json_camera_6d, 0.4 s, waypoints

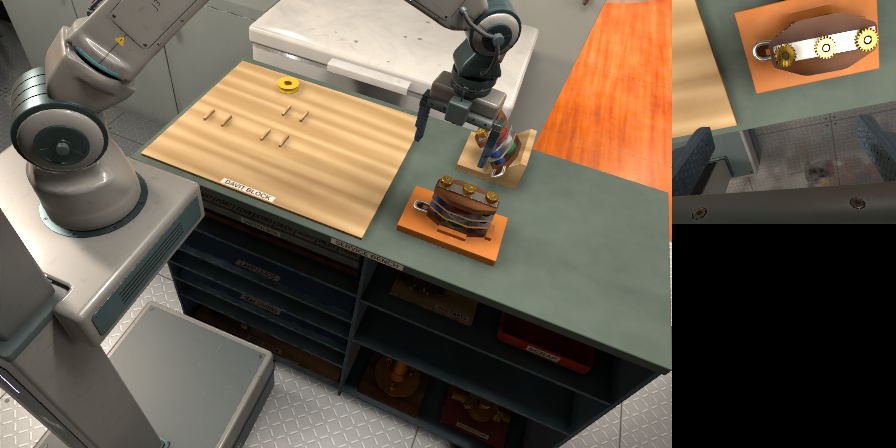R 202 -137 858, -7 65 76, 86 43 -29, 110. Base. Camera 1585, 7 -65 -76
{"arm": {"position": [0.202, -0.137, 0.858], "rotation": [0.512, -0.626, 0.588, 0.856, 0.430, -0.287], "gripper": 0.110}, "base": [0.000, 0.000, 0.000]}

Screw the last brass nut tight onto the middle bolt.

{"done": true}
